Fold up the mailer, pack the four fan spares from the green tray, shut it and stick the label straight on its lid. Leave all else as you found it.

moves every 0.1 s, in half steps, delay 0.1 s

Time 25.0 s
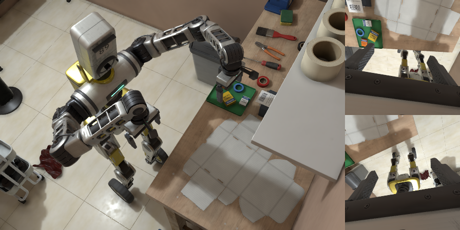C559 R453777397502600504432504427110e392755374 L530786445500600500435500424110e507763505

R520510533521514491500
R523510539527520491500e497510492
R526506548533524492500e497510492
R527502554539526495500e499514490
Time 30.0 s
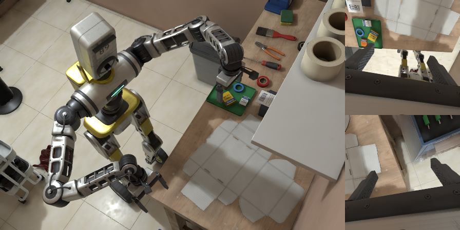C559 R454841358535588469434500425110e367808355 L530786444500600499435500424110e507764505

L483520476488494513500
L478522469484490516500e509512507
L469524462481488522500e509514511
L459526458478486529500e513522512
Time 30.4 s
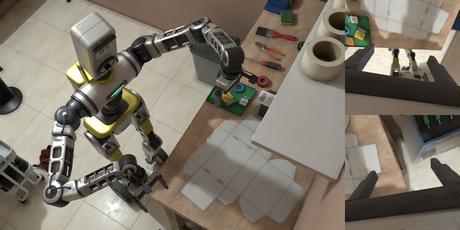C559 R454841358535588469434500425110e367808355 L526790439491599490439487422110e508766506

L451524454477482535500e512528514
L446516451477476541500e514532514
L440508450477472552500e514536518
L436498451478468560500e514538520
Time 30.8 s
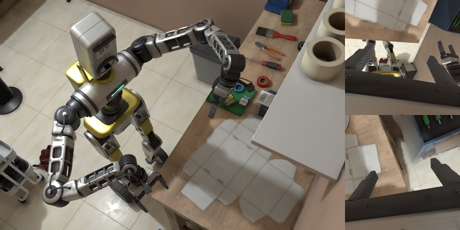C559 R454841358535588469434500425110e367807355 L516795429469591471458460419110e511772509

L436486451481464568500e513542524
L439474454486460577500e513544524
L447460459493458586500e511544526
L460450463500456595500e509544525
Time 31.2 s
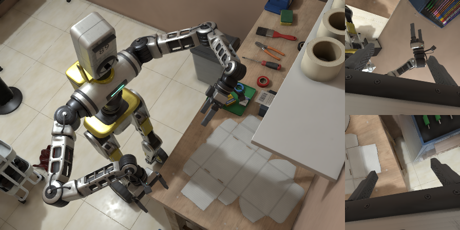C559 R454841358535588469434500425110e367807355 L502793418441561448507439421110e514781513

L479444463505456599500e507544525
L496444465511458602500e505540523
L514448466517460605500e501532524
L531458466521462607500e502532518
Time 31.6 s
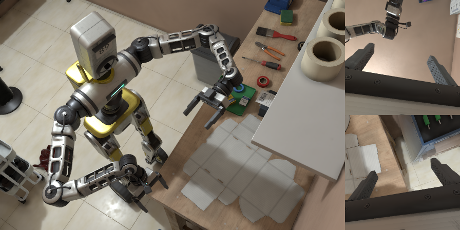C559 R454841358535588469434500425110e367807355 L496781410434515427568473432110e516790518

Re502504500 L545472465523464606500e502532514
L553484464525466604500e501526508
L557502465527468602500e499524504
L558512469525468602500
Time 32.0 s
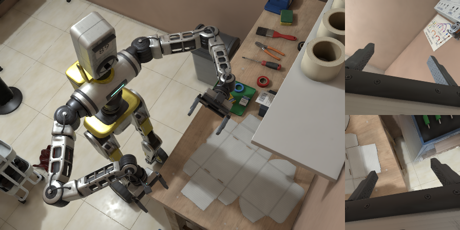C559 R454841358535588469434500425110e367808355 L505775402459484410577547456110e516796522

L560530473524468600500
L559542477522468598500
L555554483520468595500
L549566492518468593500e501516496
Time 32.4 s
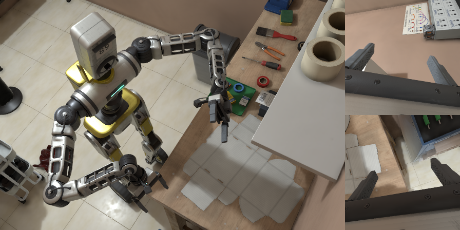C559 R454841358535588469434500425110e367808355 L518780396496484401525595483110e516800521

L542576501519466591500e500508498
L535580510517462589500e500512498
L526588517515462585500e499518492
L519592527514460578500e499516494
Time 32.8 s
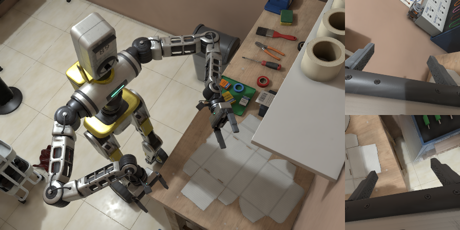C559 R454841358535588469434500425110e367808355 L527796396526506404458591494110e516803520

L510592535515458572500e499512494
L503588541516458567500e499514494
L500580546514458562500e500506500
L497576554515456558500e500504502
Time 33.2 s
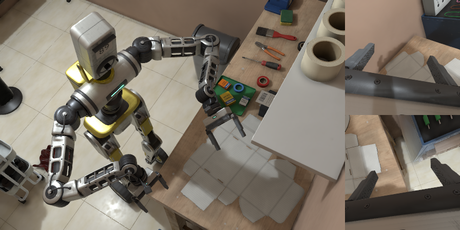C559 R454841358535588469434500425110e367808355 L530816403543536417419556482110e515807520

L494566560516456552500
L492556562514458548500
L492546562515458544500
L488540559515460540500
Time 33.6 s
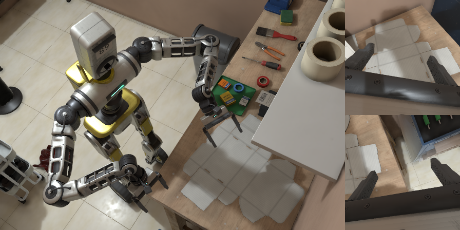C559 R454841358535588469434500425110e367808355 L529831416546563438412522458110e515808521

L487532557514464534500
L487524553512470530500
L488516547511474524500
L489510539510478519500
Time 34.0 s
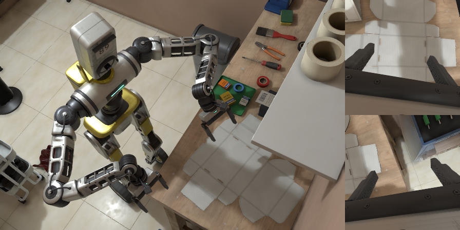C559 R454841358535588469434500425110e367808355 L526839429541581457424505436110e515808522

L490508531508482515500
L493506523507486511500
L496502514503492506500
L499500506501498504500
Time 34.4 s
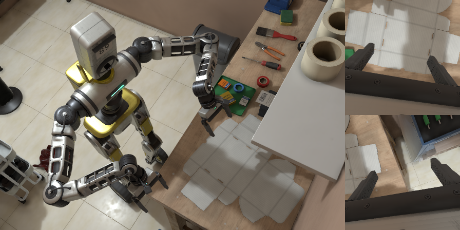C559 R454841358535588469434500425110e367808355 L524841436536588468433500425110e515808524

hold
hold
R518512498500500500489 L522514499500500498488
R541526497498500498467 L550528500498500498467
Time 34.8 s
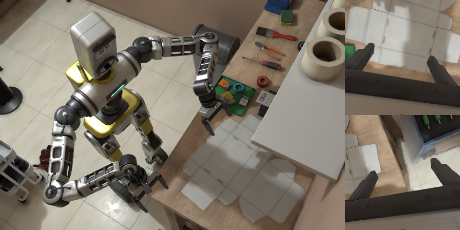C559 R454841358535588469434500425110e367808355 L524841437535588469434500425110e515808524

R563542496 L576542502498500498500
R577550494496502498478 L594552504496502498478
R586556493497502496500 L600556505497502496500
R588556493497500496478 L602556505497500496479
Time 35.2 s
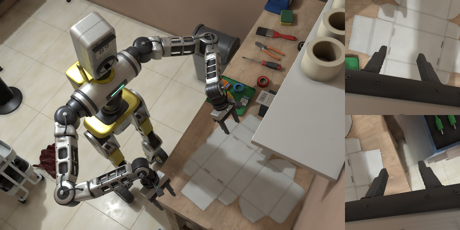C559 R467849357536587468434500425054e378812356 L539849437536587468434500425054e514811527

R586558493497500496500 L600556503497500496500
R588556493497500496479 L600556503497502496479
R588556493497500496500e574518534 L600554503497502496500
R583554494497502496489e572514537 L598552502497502496488
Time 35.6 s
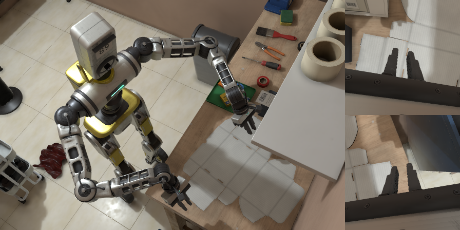C559 R486862355538586466433500426011e394819362 L562862438538586466433500425012e514815524

R567542494497502496500 L580544502
R547530496 L558532501496500498500
R525514497 L530516500
L510504499
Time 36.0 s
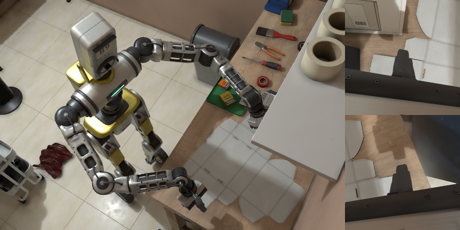C559 R501872354540584464432500426000e408821370 L579872439540584464433500426000e513819516

L500498498500500498500
hold
L500500500
L502504500
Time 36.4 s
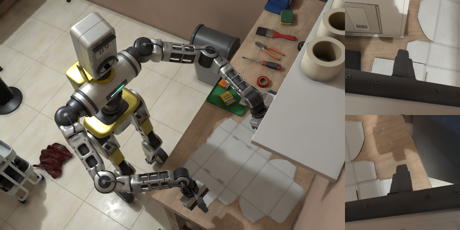C559 R502872354540584464433500426000e408822370 L580872439540584463433500426000e513819515

R500502500 L504520499
R502506498 L507540495
R504510497 L511552493e495514473
R504512499 L511556493
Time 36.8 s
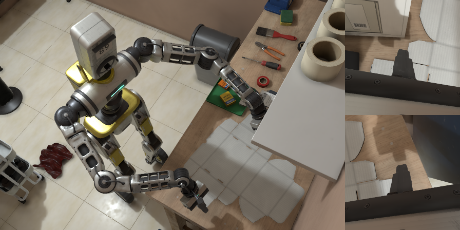C559 R502873354540584464432500426000e408822370 L581877438540584463433500426000e513821513

R502514496 L507548495
R503516494 L501536496
R505518495 L491516489
R507520495 L481508477
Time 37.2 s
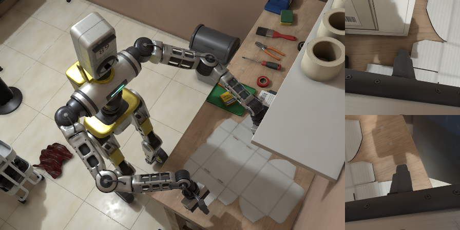C559 R503876353540584464433500426000e409823372 L583887437540584463433500426000e511825508

R507520495 L469508462500500502500
R507518495 L460508449
R503516492 L459508442
R503514494 L461508443
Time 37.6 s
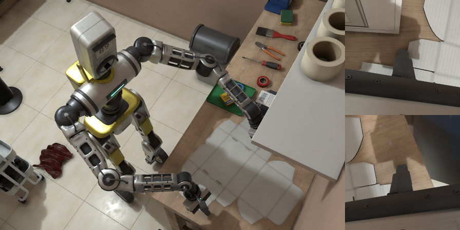C559 R505880352540584464433500426000e411825373 L579887433542584465434501425000e511825506

R502510496 L462508447
R504508501 L467508458
L476508467
hold
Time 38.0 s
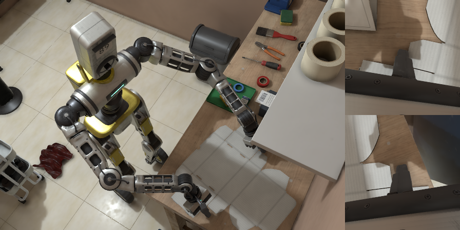C559 R505882351540584464433500426000e412825374 L573887424542584465434502425000e510826502

hold
hold
hold
hold
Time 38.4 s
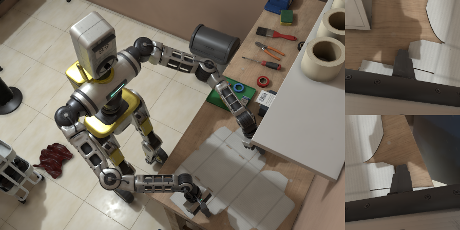C559 R505882351540584464433500426000e412825374 L572887423541584464433501425000e510826501

R502502496
hold
hold
R500502498
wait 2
R495512509500502500500 L494508497498504502500
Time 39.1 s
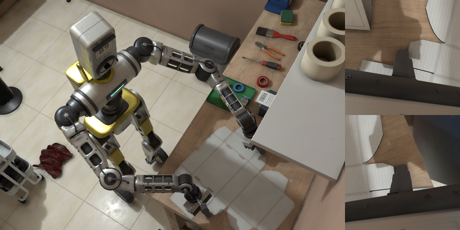C559 R505882351540584464433500426000e412825375 L572887423541584464433501425000e510826501

R487522521500506500500 L495506505498508502500
R485526524500506500500 L496506514500508502500
R485522522500506500500 L495506522502506502500
R483514522 L484506530e506494535
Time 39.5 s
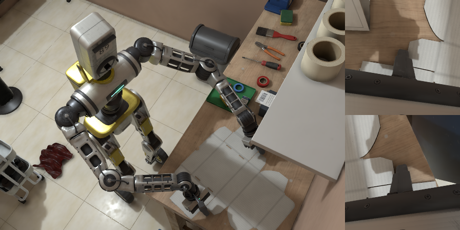C559 R503886354539584462430500428000e410828374 L572887423539583461430500428000e510826503

R477506521 L467506534504500502500e506492547
R465506524503496504500 L451506538507496505500
R457506523507494509500 L438508541509494509500
R453508522509494509500e467496478 L432510542509492509500
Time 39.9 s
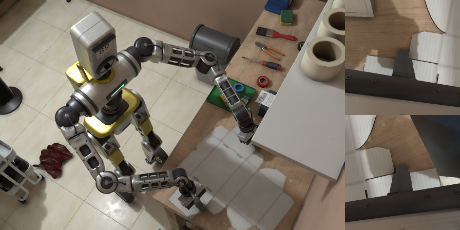C559 R498887359539584462430500429000e406829372 L565886430538584463430500428000e511825512

R449508522509492509500 L428512543511492511500
R442508525509492511500 L423512547511492511500
R442508527510492513500 L422512546511492511500
R444508529510492513500 L423512551511492511500
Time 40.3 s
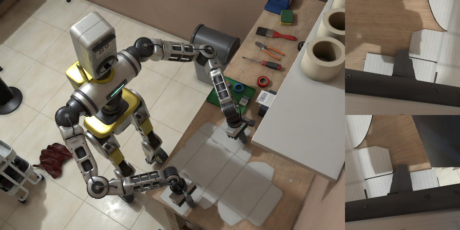C559 R487887364536588469434500425000e398829367 L551886438535589470435500424000e511824523

R445508533508490513500 L425512553510492513500
R445508537508490513500 L424512557510492513500e495488540
R447508538510492513500 L426512555511492511500
R454508532509492511500 L437512548509492511500
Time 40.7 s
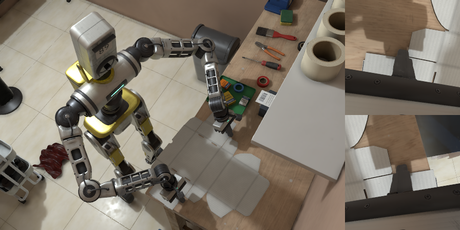C559 R476887370531592476439500421000e390829364 L535887449530592476439499421000e510822532

R462508527507494509500 L447512540509494511500
R467508524507496509500e489494495 L453512536509496509500
R471508523505496509500 L460512531507496507500
R482508514503496506500 L473512521
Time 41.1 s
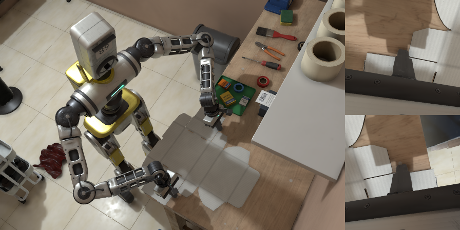C559 R468887376527595482443500418000e386828363 L524887457526595481443500418000e508821538

R491508507 L487512510503498504500
hold
hold
R496490499 L498488504
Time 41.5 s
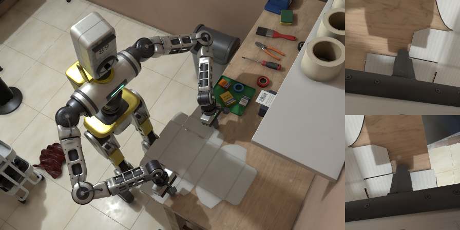C559 R466887377526595483444500417000e385828362 L521887459525595482444499417000e508821539

R497472496 L498466500504500502510
R504448486 L491458491500502500507
R506438483502500500510 L474470483500504500513
R509444475503502492509 L444484469500504498500
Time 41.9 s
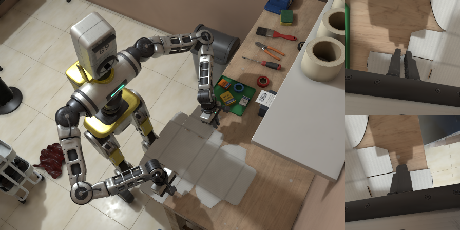C559 R466882376525596483444500417000e385825361 L520881458524596483444500417004e508819539

R514458468506504485517 L417492457498506498513
R522468454513504473500 L399496451498508498500e510524439
R531470444519506462536 L396496448498510498513e506530424
R532470436521508458500 L394496448498510498500e499538413
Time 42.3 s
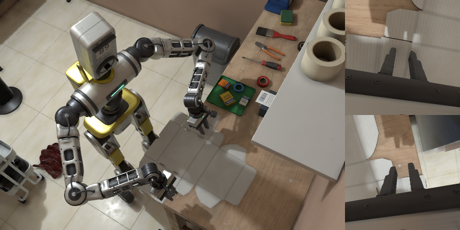C559 R469871369535593488443512419025e380822359 L503879450524595481440500420027e510823529

R533470432524506457520 L393496450498508498513
R533468432526504457500 L394496448498508498500
R531468433525504459509 L398496449498510498507
R525474447520504466500 L415498459
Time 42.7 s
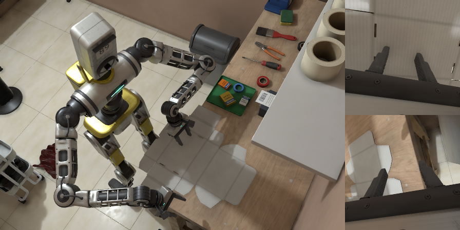C559 R477864354563578502448544427065e370824359 L480878438525594478434500425053e508832508

R517482462515504478500 L437498470500504500500
R510490481507502489500 L466500484500504500500
hold
hold
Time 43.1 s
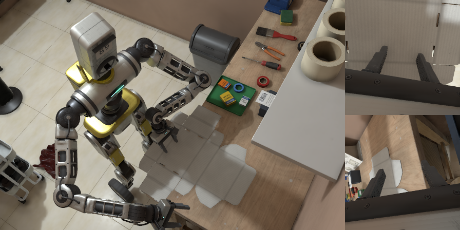C559 R481860345576564509456561434074e369826360 L465877431525594477431501427060e503837493

R500500500500500500500
hold
hold
hold
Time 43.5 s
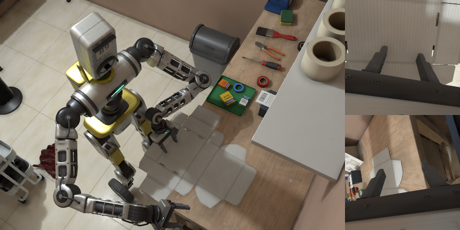C559 R481860345576564509456561434074e369826360 L465877431525594477431500427060e503837493

hold
R500500502e498492498
R499500504
hold
hold
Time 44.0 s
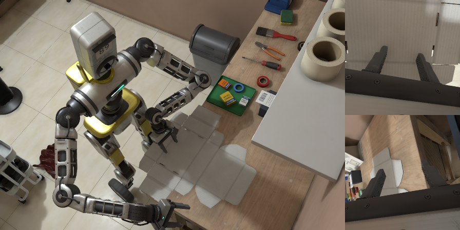C559 R481860346576564509456561434074e369825359 L465877431525594477431500427060e503837494

hold
B499500501
B491500511
B479499528
L498498504 B467499543
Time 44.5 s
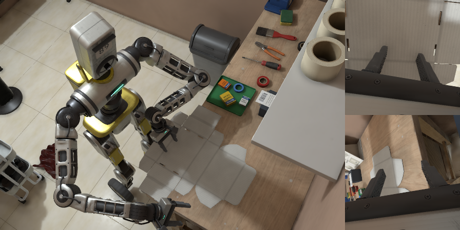C559 R482860349576564511458561433074e370825360 L465878434525594478433500426060e502837496

R499496506 B463499549
L500498502 B467499544
B478499529
R501502494
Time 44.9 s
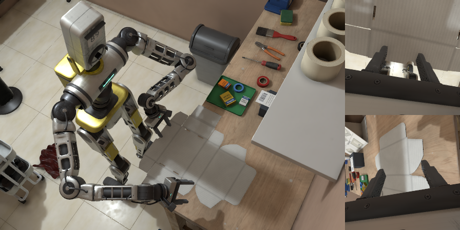C559 R487859372574564521467561428074e375825367 L458877454528594481444500417060e487837519

R501502494
hold
hold
hold
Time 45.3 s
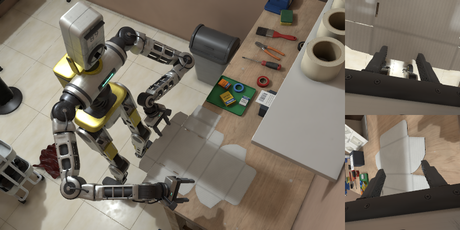C559 R487860372574564521468561428074e375825367 L458877454528594481444500417060e484837522

hold
R500502500
hold
hold
hold
